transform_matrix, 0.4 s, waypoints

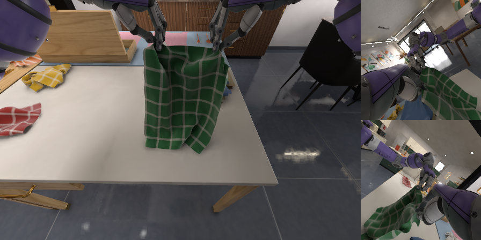R 528 -92 1107, 10 32 -94, 17 93 34, 0, tips 14 42 123, 21 52 126, 3 48 124, -12 47 121. L 531 61 1107, 9 -32 -94, -16 93 -34, 0, tips 13 -58 117, 23 -54 124, 3 -54 124, -13 -51 122. Base. Head 0 50. Camera 181 0 1247, 64 0 -77, 0 -100 0
right matrix: -0.979 0.175 0.103 0.528 0.199 0.926 0.321 -0.092 -0.040 0.335 -0.941 1.107; gripper: 0.000; thumb: 0.014 0.042 0.123; index: 0.021 0.052 0.126; middle: 0.003 0.048 0.124; ring: -0.012 0.047 0.121
left matrix: -0.983 -0.160 0.095 0.531 -0.182 0.928 -0.324 0.061 -0.036 -0.335 -0.941 1.107; gripper: 0.000; thumb: 0.013 -0.058 0.117; index: 0.023 -0.054 0.124; middle: 0.003 -0.054 0.124; ring: -0.013 -0.051 0.122
base: 0.000 0.000 0.000
head: -0.002 0.872

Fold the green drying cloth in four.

right matrix: -0.955 0.237 0.179 0.550 0.288 0.887 0.361 -0.097 -0.073 0.396 -0.915 1.151; thumb: 0.020 0.075 0.105; index: 0.018 0.026 0.113; middle: 0.005 0.039 0.119
left matrix: -0.959 -0.226 0.170 0.552 -0.275 0.890 -0.365 0.056 -0.069 -0.397 -0.915 1.151; thumb: 0.020 -0.072 0.107; index: 0.020 -0.036 0.115; middle: 0.005 -0.046 0.120
head: 0.000 0.869
